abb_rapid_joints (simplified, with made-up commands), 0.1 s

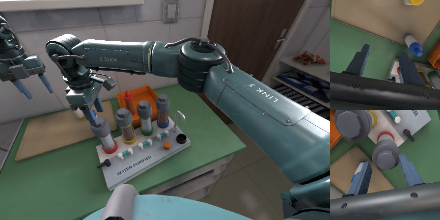R joints 96 -10 -91 57 -84 90 -10, 484 117 1031, 0 1 -100, -98 21 0, 52. L joints 103 28 -107 41 -74 91 29, 624 316 1062, 0 -1 -100, 30 -95 1, 54. Torso joints 427. Base. Camera 109 -20 1361, 71 -18 -68, -25 -97 0
T_ROB_R: MoveAbsJ [95.7,-10.3,-91.4,57.3,-84.0,90.4,-10.4], v10, fine, tool0;
T_ROB_R: g_MoveTo 51.5;
T_ROB_L: MoveAbsJ [102.7,28.3,-107.1,41.5,-74.0,91.1,29.4], v10, fine, tool0;
T_ROB_L: g_MoveTo 54.2;
Set_torso [427.3];
Set_base [0.0,0.0,0.0];

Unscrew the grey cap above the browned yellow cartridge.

T_ROB_R: MoveAbsJ [96.9,-5.6,-91.5,60.7,-83.0,91.0,13.0], v200, fine, tool0;
Set_base [-0.1,-0.1,0.0];
